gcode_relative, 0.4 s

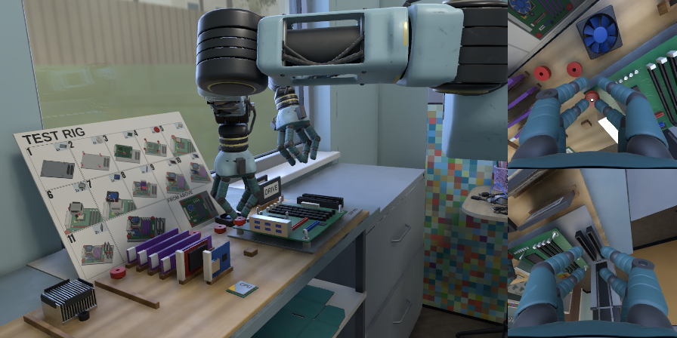R 490 -141 134, -35 14 -93, -38 -92 0, 23, tips 19 -20 131, 19 19 131, -19 19 131, -19 -19 131. L 517 113 65, 5 -3 -100, -56 -83 0, 10, tips 18 14 131, 19 -13 131, -19 -12 130, -19 11 130. Base. Camera -5 783 342, 56 -80 -22, -82 -56 -5

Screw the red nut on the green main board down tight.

T1 G91 G1 X0.0 Y0.0 Z0.0 A0.0 B0.0 C0.0 S23.2
T2 G91 G1 X-2.8 Y-2.8 Z-0.4 A-0.1 B0.0 C-12.3 S10.3
T2 M100 (middle) 0.0 -1.2 0.3
T2 M100 (ring) 0.0 1.9 0.2
